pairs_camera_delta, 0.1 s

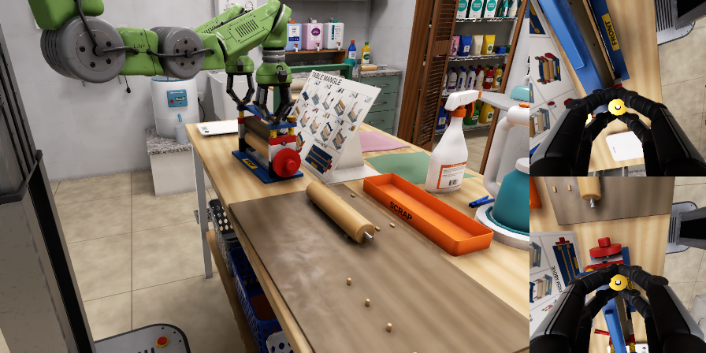R 25 -162 988, 1 92 40, -96 12 -25, 0, tips 19 -5 147, 18 6 147, -18 5 145, -18 -6 146. L -79 -251 1198, 1 92 40, -100 4 -5, 0, tips 19 4 147, 18 -7 146, -18 -6 147, -18 5 147. Base. Camera 443, -1 -91 -40

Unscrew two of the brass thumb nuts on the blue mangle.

R: position x=+1 y=+0 z=+0 rotation rx=-0.4 ry=-25.6 rz=-11.3 thumb thumb_x=+0 thumb_y=+10 thumb_z=-5 index index_x=+0 index_y=-17 index_z=-8 middle middle_x=+0 middle_y=-12 middle_z=-6 ring ring_x=+0 ring_y=+13 ring_z=-7 | L: position x=+1 y=+0 z=+0 rotation rx=-0.4 ry=-26.1 rz=-11.5 thumb thumb_x=+0 thumb_y=-10 thumb_z=-5 index index_x=+0 index_y=+14 index_z=-7 middle middle_x=+0 middle_y=+16 middle_z=-8 ring ring_x=+0 ring_y=-14 ring_z=-7 | base forward=+0 left=+0 turn_left=+0.0
